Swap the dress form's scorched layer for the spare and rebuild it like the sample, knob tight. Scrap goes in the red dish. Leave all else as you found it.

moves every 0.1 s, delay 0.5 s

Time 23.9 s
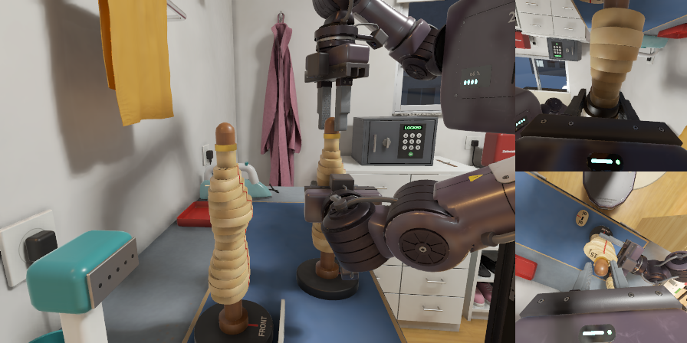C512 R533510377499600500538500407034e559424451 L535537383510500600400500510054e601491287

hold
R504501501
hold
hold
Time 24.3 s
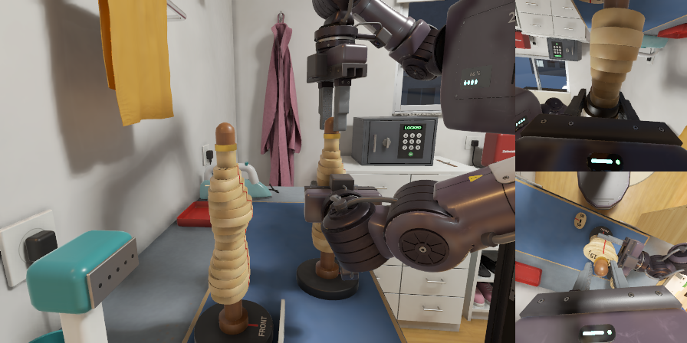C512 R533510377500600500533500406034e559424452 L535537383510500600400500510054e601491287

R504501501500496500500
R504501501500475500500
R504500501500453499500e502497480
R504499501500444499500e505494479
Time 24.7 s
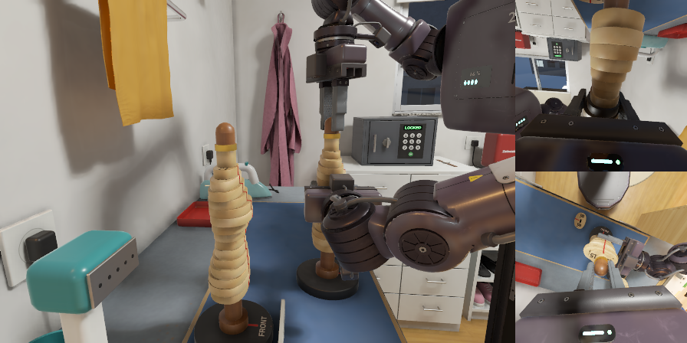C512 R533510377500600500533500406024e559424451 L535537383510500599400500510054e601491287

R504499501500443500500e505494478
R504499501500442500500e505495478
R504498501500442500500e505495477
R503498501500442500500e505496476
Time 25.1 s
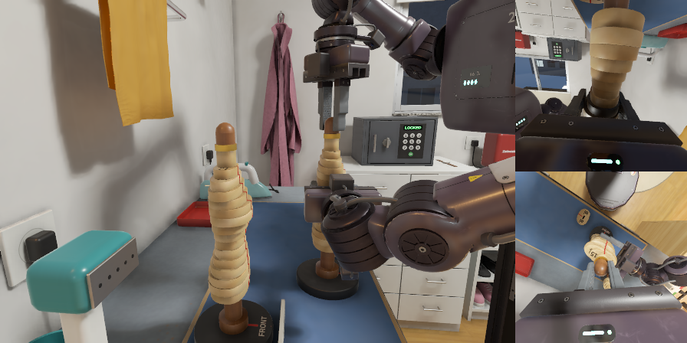C512 R533510377500600500557500418024e559423451 L535537383510500599401500510054e601491287

R503498501500442499500
R503498501500443500500e505497475
R503498501499443500500
R503498501500442500500e497504477
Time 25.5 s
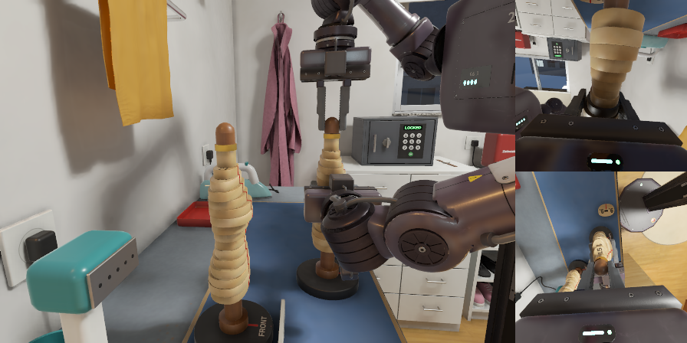C512 R533510377500600500600500492024e565417450 L535537383510499599401500510054e601491287

R503498501500442500500e491508480
R503498501500443500500e489511482
R504498502500443500500e490510482
R504498502500442499500e490510481
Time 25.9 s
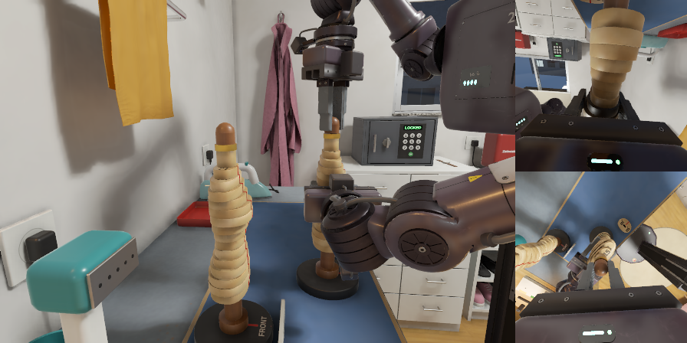C512 R532510377500600500569500572024e571412448 L535537383510499599401500510054e601491287

R503498501500442499500e489510481
R504498502500442500500e488511482
R504498502499442500500e489511482
R503498502500443499500e490511481
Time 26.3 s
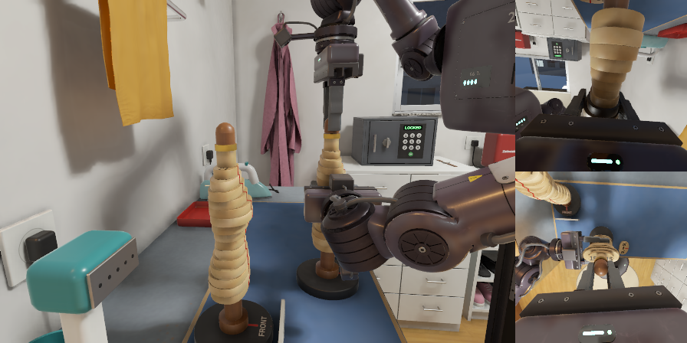C512 R532510377500600500488500599024e573410447 L535537383510499599401500510054e601491287

R503498501500443500500e491509480
R503498502500442500500e490509481
R503498502500442500500e488511481
R503498502500443500500e487512482
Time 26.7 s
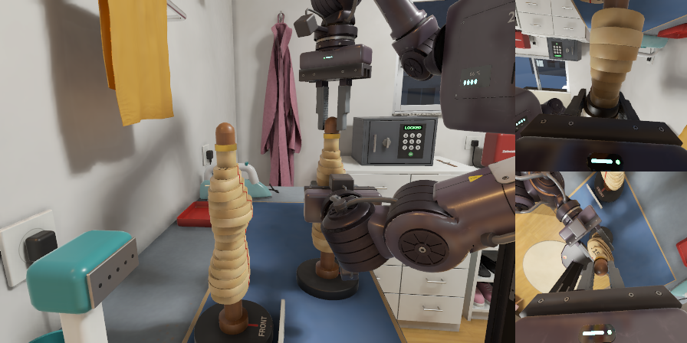C512 R533510377500600500415500553024e573410447 L535537383510499599400500510054e601491287

R503498502500443500500
R503498502500442500500
R503498501500446500500
R503498501500467500500
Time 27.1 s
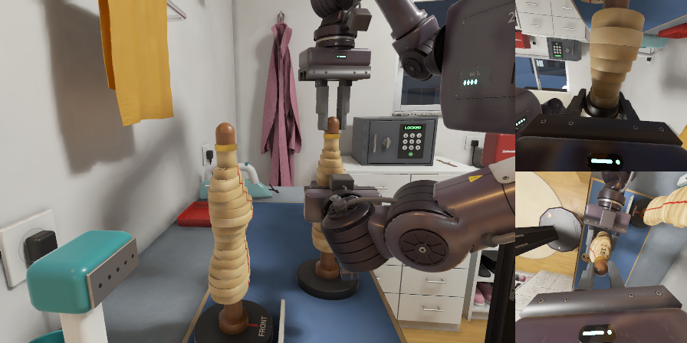C512 R533510377500600500406500467024e573409446 L535537383510499600400500510054e601491287

R503498502500489500500
hold
hold
R503498502500500500510
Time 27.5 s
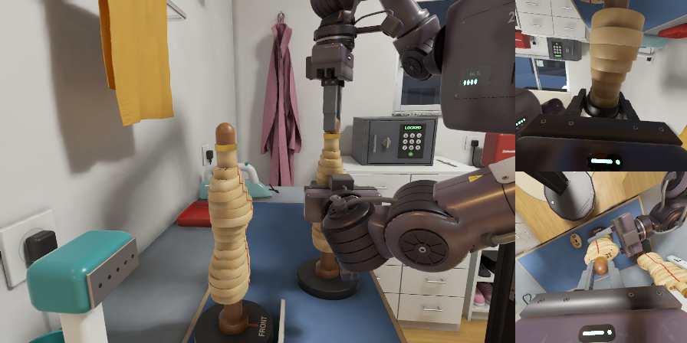C512 R533510377500600500465500406024e576408445 L535537383510499599400500510054e601491287

hold
hold
hold
hold
R503501501500501499500
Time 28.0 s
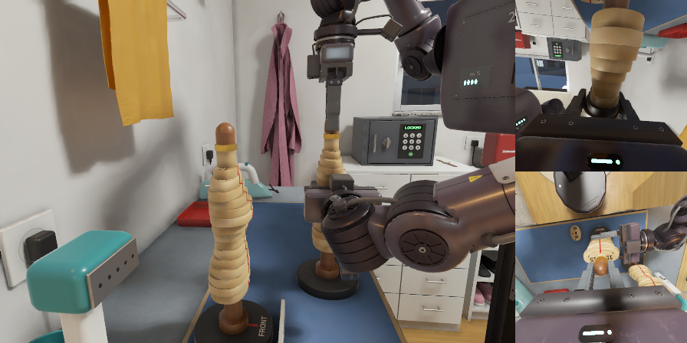C512 R533510377500600500484500401024e579406444 L535537383510499599401500510054e601491287

R502502501500514499500
R502503501500537499500e470524491
R503504501500553499500e462530496
R503503502500558499500
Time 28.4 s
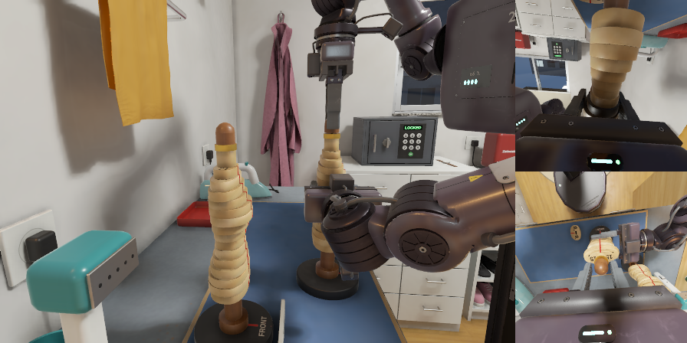C512 R533509378499600500484500401034e579406444 L535537383510500600400500510054e601491287

R503502502500558500500
R504501501500558500500
R504501501500558499500
R504501501500558499500
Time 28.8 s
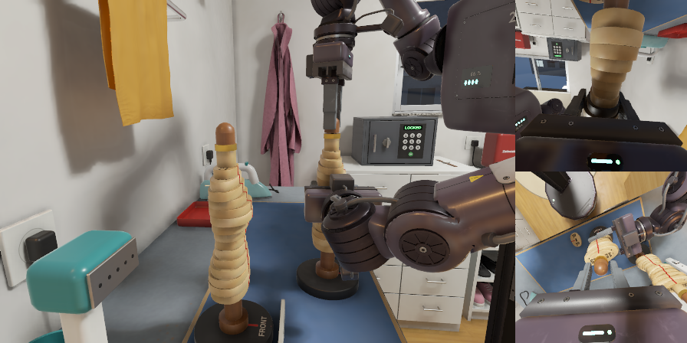C512 R533510377500600500449500414034e575408445 L535537383510499600400500510054e601491287

R504502501501559499500
R504502501501559499500e487516483
R503501501500558500500e489514483
R503500501500558500500
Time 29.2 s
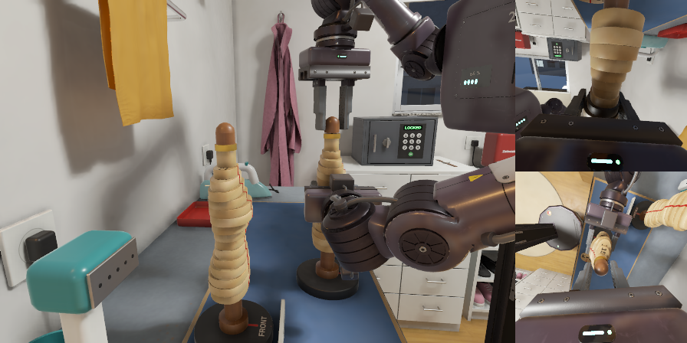C512 R533510378500600500401500485034e566415449 L535537383510500600400500510054e601491287

R504501501500558499500e491511482
R504502501500558499500e495506481
R504501501501558500500e496506481
R504501501501558499500e494509482
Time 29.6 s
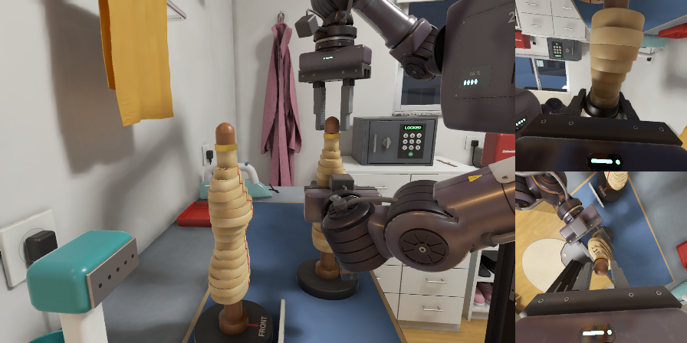C512 R533510378500600500426500567034e561421451 L535537383510499599401500510054e601491287

R503501501500558499500e494507482
R503501501500558499500e494507482
R504501501500558500500e494508482
R504501501500558500500e496506481
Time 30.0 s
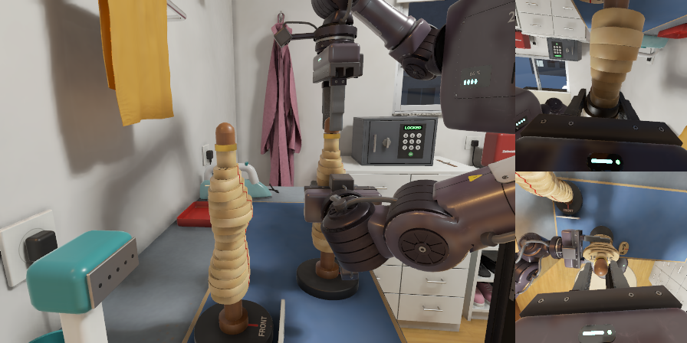C512 R533510377500600500506500600034e560423451 L535537383510500599401500510054e601491287

R503501502500558499500e494507481
R503501501500558499500e493508481
R504502501500559499500e494508481
R504501501500558499500e493509482
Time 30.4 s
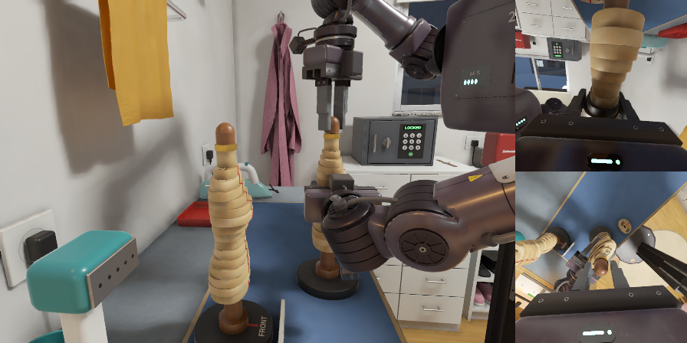C512 R533510377500600500581500559034e560422451 L535537383510500599401500510054e601491287

R504501501500558499500e491512483
R503501501500558499500e492511482
R504502501500545499500
R504502502500521499500
